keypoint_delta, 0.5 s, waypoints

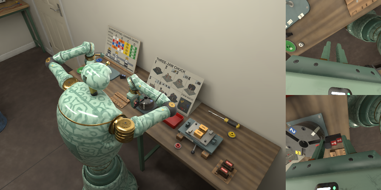R -88 1101 1022, -1 100 1, -69 0 -72, 50. L -398 994 1253, 0 100 0, 2 0 -100, 18. Base. Camera 1212, -2 71 71, 100 3 0

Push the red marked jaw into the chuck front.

R508503508495501491508501506 L500500500 B500500500
